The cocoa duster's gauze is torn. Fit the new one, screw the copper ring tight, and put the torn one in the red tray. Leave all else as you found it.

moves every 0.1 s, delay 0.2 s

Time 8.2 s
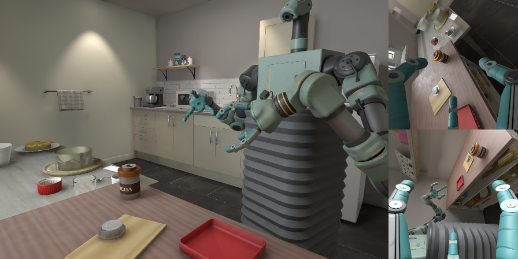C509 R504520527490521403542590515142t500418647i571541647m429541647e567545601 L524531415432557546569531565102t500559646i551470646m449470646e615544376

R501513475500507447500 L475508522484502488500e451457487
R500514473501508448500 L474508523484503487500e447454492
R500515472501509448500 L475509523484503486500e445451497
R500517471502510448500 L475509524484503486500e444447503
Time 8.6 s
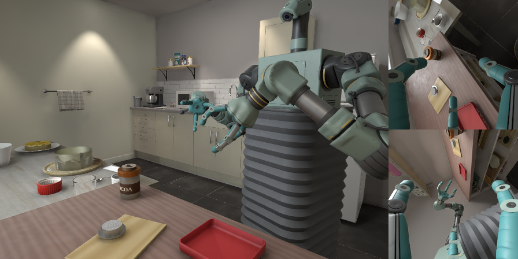C509 R504527516499525403593537508142t500418647i571541647m429541647e562544602 L513535423444577532576532556102t500559646i551470646m449470646e598529371

R500517470503511448500 L476509523484504485500e444448511
R499518469504512448500 L477510523485505484500e444448519
R499519469504513449500 L478511522486505483500
R499520468504514449500 L479511521488505484500
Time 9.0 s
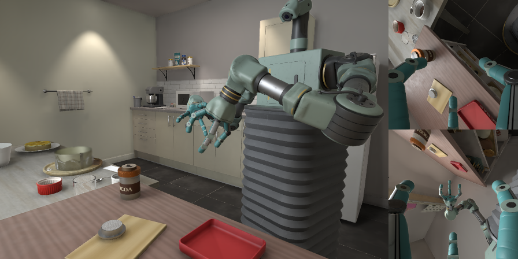C509 R503533507502527404598481497142t500418647i571541647m429541647e556545599 L505539430459589520584528547102t500559646i551470646m449470646e578510374

R499520468504515449500 L482510518490505485500e458468533
R498520468505516449500 L486508515492504487500e466471530
R498520469505517450500 L489506511494503489500
R498519471504516453500 L493505508496502492500
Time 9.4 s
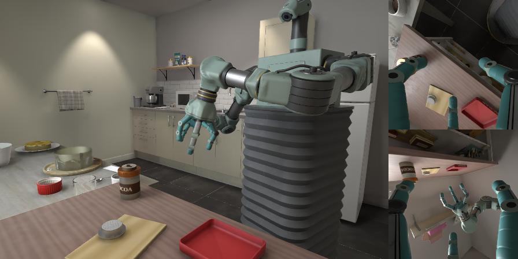C509 R502542494503531405558422477142t500418647i571541647m429541647e550549594 L498544437481598507591515538102t500559646i551470646m449470646e562497385

R499518474503515458500 L496503505497502495500
R500514480503512467500 L498501503498501497500
R501509487502509477500
R501504493501505487500
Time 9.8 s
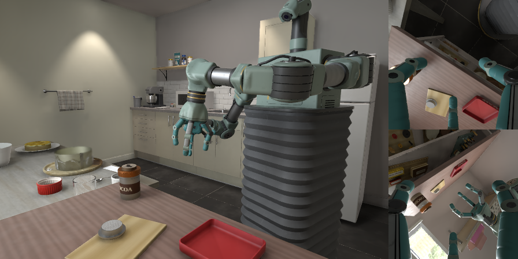C509 R501548486503533405514406468142t500418647i571541647m429541647e548555585 L496545439487599504593510536102t500559646i551470646m449470646e557493391

hold
hold
hold
hold
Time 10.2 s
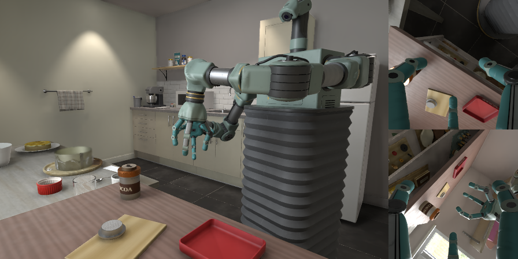C509 R501549484502533406501406467142t500418647i571541647m429541647e548556583 L496545439488599504593510536102t500559646i551470646m449470646e556493391

hold
R502498500 L503498499
R502497500
hold
R502498500
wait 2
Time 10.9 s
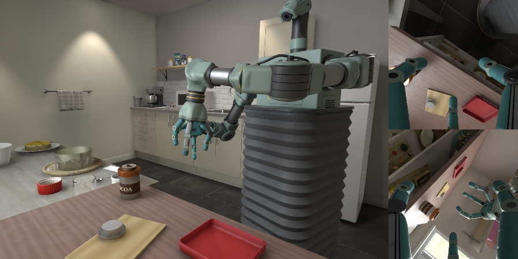C509 R501549484502533406501406467142t500418647i571541647m429541647e548556584 L496545439488599504593510536102t500559646i551470646m449470646e557493391

B501500499
B506502496
B516504491
B527507484
R498500496501500499500 B537509478
B545511473
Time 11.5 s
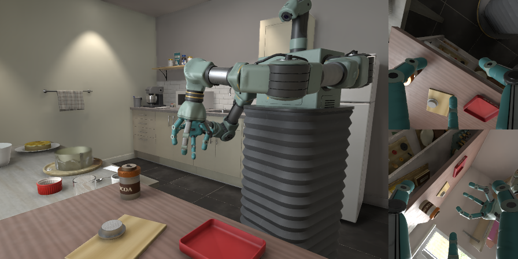C509 R499549484501533406501406467142t500418647i571541647m429541647e546556580 L493545438487599504593511534102t500559646i551470646m449470646e550493388

B550513470
B552513468
B552513468
B551512469
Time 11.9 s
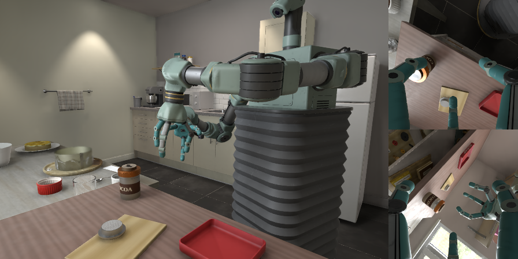C509 R484549477493534406497406466142t500418647i571541647m429541647e539556570 L474546432488599505596510527102t500559646i551470646m449470646e527493378

B546511472
B539509476
B530508482
L504497501 B520505488
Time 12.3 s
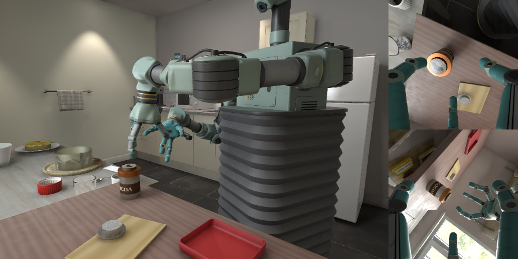C509 R467549472485534407494406467142t500418647i571541647m429541647e532556562 L453546429489599506598510518102t500559646i551470646m449470646e504493371

B509502495
hold
hold
hold
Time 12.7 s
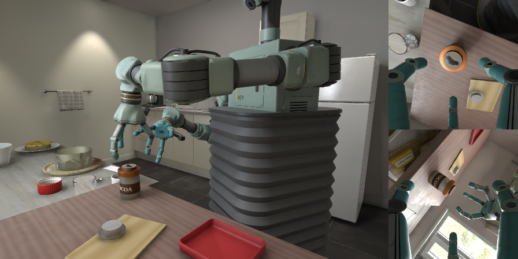C509 R463549472483534407494406467142t500418647i571541647m429541647e530556560 L448545429489599507598510516102t500559646i551470646m449470646e498493369

hold
hold
hold
hold
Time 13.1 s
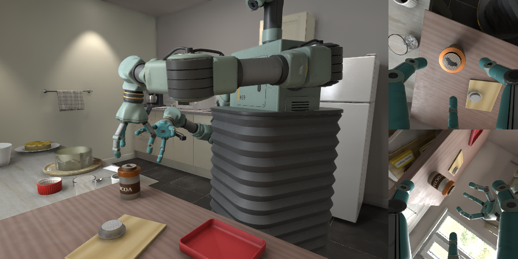C509 R464549472483533407494406467142t500418647i571541647m429541647e530556559 L449545429489599506598510516102t500559646i551470646m449470646e498493369

hold
R500498498498498498500 L499498502499501500500
R497496495497497494500 L496498504498503499500
R495493491495499486500 L494499508496504498500
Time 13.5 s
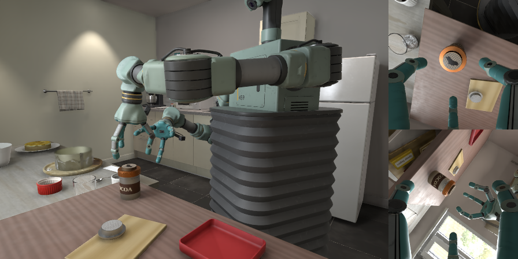C509 R463549472483533407494406467142t500418647i571541647m429541647e529556559 L449545429489599506598510516102t500559646i551470646m449470646e498493369

R495491489495503479500 L494501511495505497500
R498501490498509479500 L497506510496504494500
R502514492501512483500 L499510506497503491500
R504519495502511489500 L501508502498501493500
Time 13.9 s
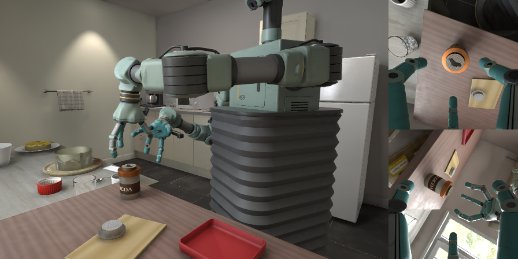C509 R461547469488531406476407473142t500418647i571541647m429541647e524558556 L446546432492600502599508510102t500559646i551470646m449470646e495490377

R503515497501507494500
R502507499 L502499499500500499500
R501503499501501499500
R501500500
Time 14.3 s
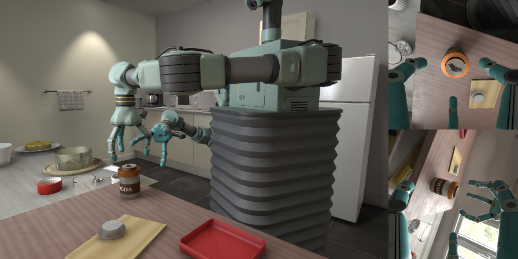C509 R462553467482534408461411475142t500418647i571541647m429541647e529560554 L446549433500600500600500508102t500559646i551470646m449470646e494490381

hold
hold
L502503499t500494500i496503500m505503500
L502509498t500488500i489506500m511506500
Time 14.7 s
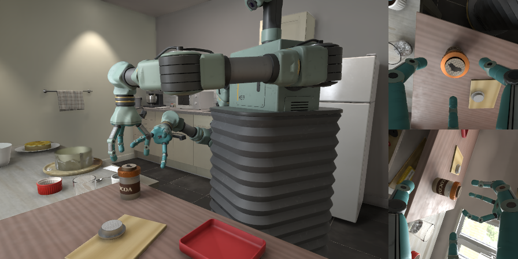C509 R461554467481535408460412475142t500418647i571541647m429541647e529560554 L446549433500600500600500508102t500559646i551470646m449470646e494490381

L503519497t500490500i489507500m511507500
L503526496t500501500i498501500m502501500
L503527497t500498500i497502500m503502500
L502523498t500491499i484509497m516509497
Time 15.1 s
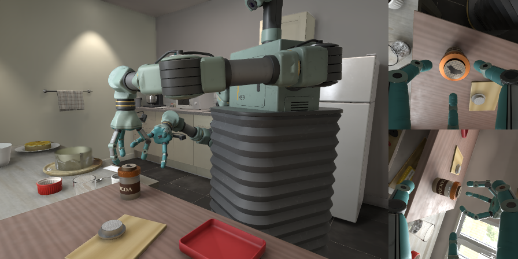C509 R462554467481535408460412475142t500418647i571541647m429541647e529560554 L447554432500600500600500508081t500549646i542476646m458476646e494494380

L502516499t500497500i498501500m502501500
L502510500t500494500i493504500m507504500
L502506500t500502501i506496502m494496502
Lt500501500e501506502
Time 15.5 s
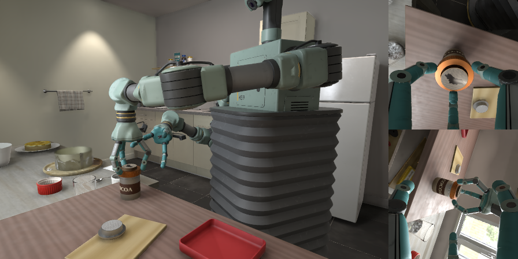C509 R462554468481535408460412475142t500418647i571541647m429541647e529560554 L447562432500600500600500508071t500546646i537479646m463479646e495498380

hold
Li502499500m498499500
hold
Rt500503499i498499499
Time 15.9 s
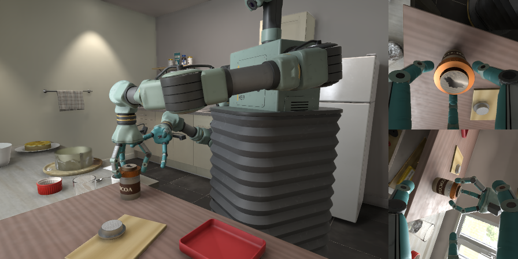C509 R462554467481535408460412475142t500419647i570541647m429541647e529560554 L447562432500600500600500508078t500546646i541476647m459476647e495500380

Rt500508502i489494503
Rt500530507i480488506
Rt500530507i480488505
Rt500531504i480488503
Rt500535497i479488501
Rt500536492i481489499
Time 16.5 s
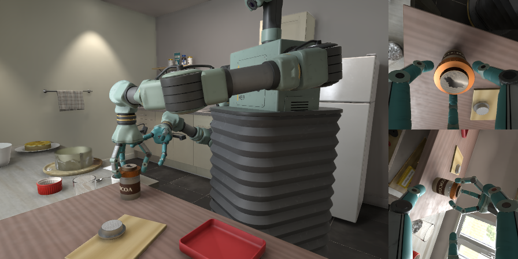C509 R462554467481535408460412475114t500447653i552530652m429541647e529560554 L447562432500600500600500508078t500547646i541476647m459476647e495500380

Rt500535488i485492498
Rt500532482i490494497
Rt500529478i493496497
Rt500526475i494496496
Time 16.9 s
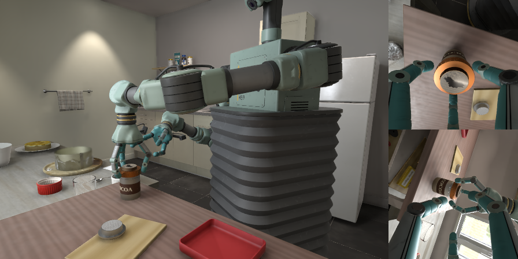C509 R462554467481535408460412475069t500489644i531518651m429541647e529560554 L447562432500600500600500508078t500547646i541476647m459476647e495500380

Rt500520479i495497497
Rt500516482
Rt500510488
Rt500505489 Lt500496500i496502499m504502499
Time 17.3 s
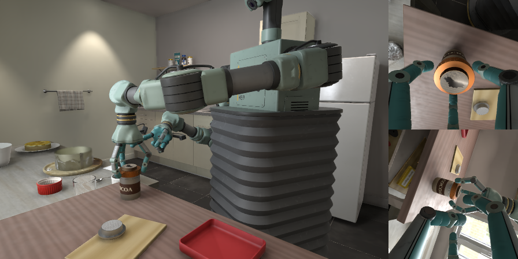C509 R462554467481535408460412475071t500521616i524513647m429541647e529560554 L447562432500600500600500508078t500547646i541476647m459476647e495500380

Lt500493501i494504500m506503500
Rt500500496 Lt500491499i489507498m511506498
Rt500499496 Lt500479495i475515492m525515492
Rt500499496 Lt500469488i463521482m538522482
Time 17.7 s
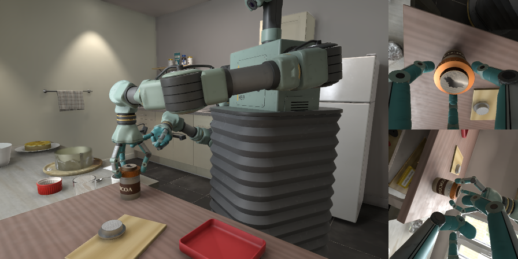C509 R462554467481535408460412475075t500528604i523513647m429541647e529560554 L447562432500600500600500508070t500542647i537479647m463478647e495500380

Lt500467487i461522479m540523479
R501499499 Lt500469488i462521481m539523480
R501502496 Lt500470489i463521482m537523481
R500508491 Lt500471489m536522482
R498518483 Lt500472490i464520483
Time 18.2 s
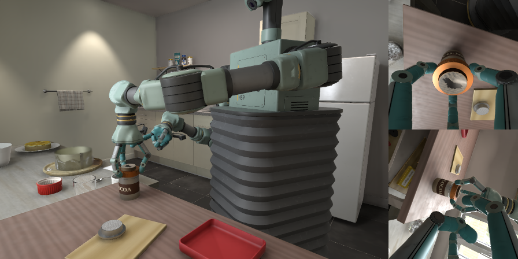C509 R461554467481535408460412475074t500528599i523513647m429541647e529560554 L447563432500600500600500508064t500539646i535480646m465479646e495500381

R497527475t500500501
R496536468500499500500 Lm536522483
R495540463t500501502
R494539459500499501500t500501502 Li465519484m535522483
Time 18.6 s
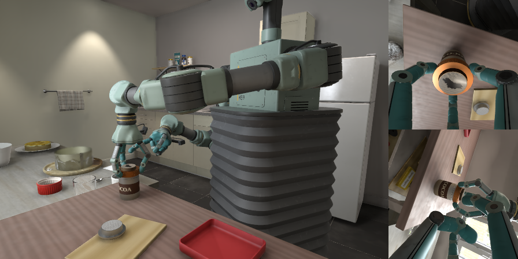C509 R460562461482535408460412475074t500528600i523513647m429541647e529564547 L447563432500600500600500508064t500539646i535480646m465479646e495500381

R494533457 Lt500473490
R494523458t500500501
R494514462
R495507468
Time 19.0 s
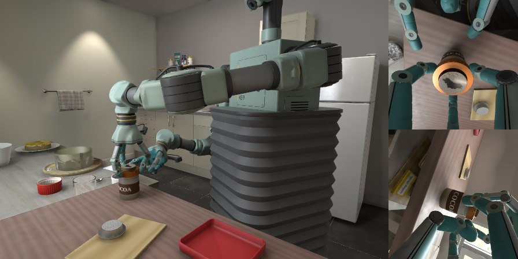C509 R458575446483534408461412475075t500529602i523513647m429541647e527569534 L447563432500600500600500508064t500539646i535480646m465479646e495500381

R496503474
R498501480
R499500486
R500499492
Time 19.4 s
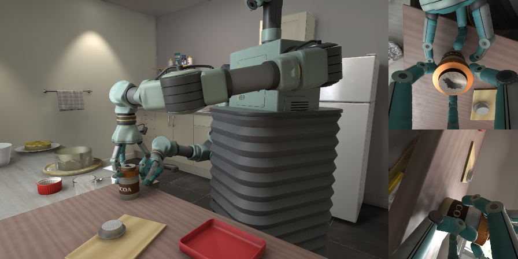C509 R455579435482534408461412475075t500528602i523513647m429541647e524571526 L447563432500600500600500508064t500539646i535480646m465479646e495500381

hold
hold
hold
Rt500499501
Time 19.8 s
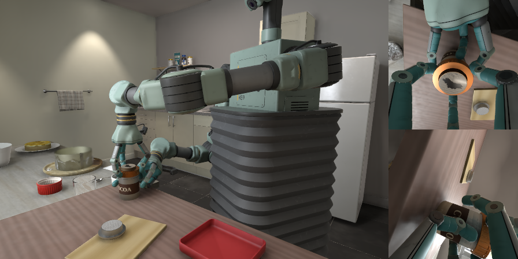C509 R455579432482534408461412475075t500529601i523513647m429541647e524571524 L447563432500600500600500508064t500539646i535480646m465479646e495500381

Rt500499502
Rt500499503 L502497499
Rt500499504
Rt500500501
Rt500500497
Rt500500495
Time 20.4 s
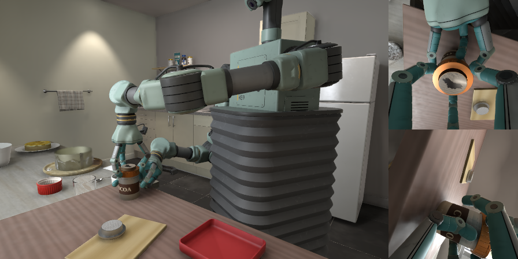C509 R455579432482534408461412475075t500528603i523513647m429541647e524571524 L447563432500600500600500508064t500539646i535480646m464479646e495500380

Rt500500497
Rt500500501i491495500m502499499
Rt500500503i492495501m506496501
Ri492495501m507496501
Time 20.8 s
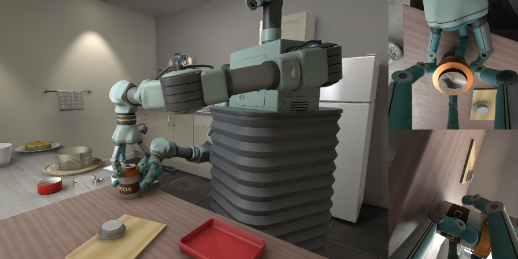C509 R455579432482534408461412475071t500528600i520511647m431540647e524571524 L447562432500600500600500508064t500539646i535480646m465479646e495500380

Ri490494499m509495501
Ri489494498m508495501
Rt500500501m508495501
Ri493497498m509495501
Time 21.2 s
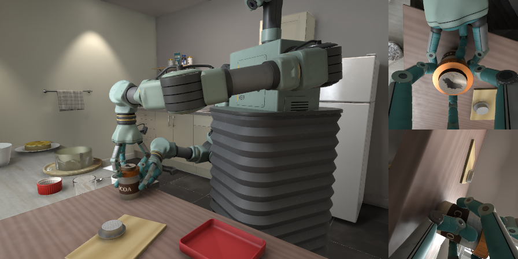C509 R455579432482534408461412474058t500528601i511506647m439535648e524571524 L447562432500600500600500508064t500539646i535480646m465479646e495500380

Rt500501503i491497496m511494501
Rt500501504i488496494
Rt500501505i485496492 Li465519483m536521482
Rt500500504i483497491
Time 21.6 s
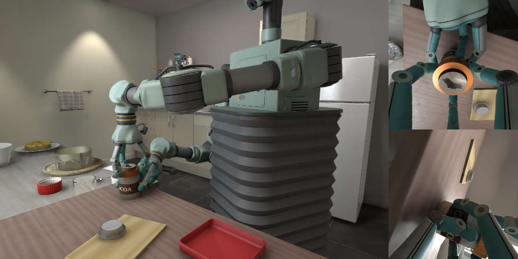C509 R455579432482534408461411475056t500529602i508503647m439535647e524571524 L447562432500600500600500508064t500539646i535480646m465479646e495500380

Rt500498502i483498490
hold
hold
R501500500t500499501i502505501 L502500500499493500500
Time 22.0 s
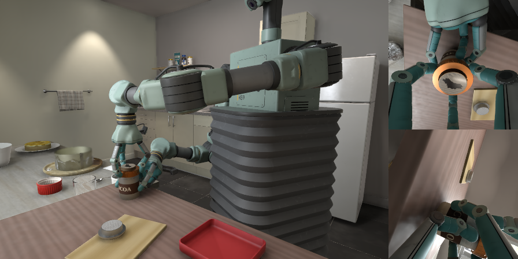C509 R455579432482534408461411475054t500529602i504500644m438535647e524571524 L447563432500600501600500508064t500539646i534479646m465479646e495500380

Rt500499502i503507503 L502502499499485500500
R501501500t500500503i503510503 L502502499500474500500
Ri500510502 L501501499500464500500
R501500499i496507500 L501500499500453500500e502514504
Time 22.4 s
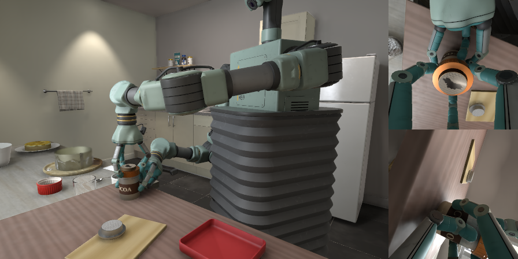C509 R455579432482534408461411475057t500528602i509506647m439535647e524571524 L447563432500600500596500529064t500539646i535480646m465479646e495501381

R501500499t500500501i491502497 L501499499500444500500
L502499499501439500500t500472490i463519483m536522482e501507501
L502498499501437500500
L502497499500437500500e499498501
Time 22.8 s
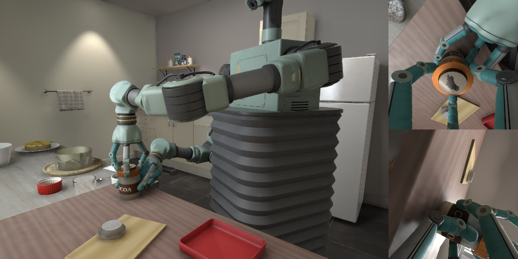C509 R455580432482534408461411475059t500529601i510509648m439536647e524571524 L447563432500600500563500578064t500539646i535480646m465479646e496504381

Rt500498504 L502497500500437500500
Rt500498504 L502497500500437500500e499497501
Rt500498505 L502497500501437500500e499497500
Rt500498503 L502497500501437500500
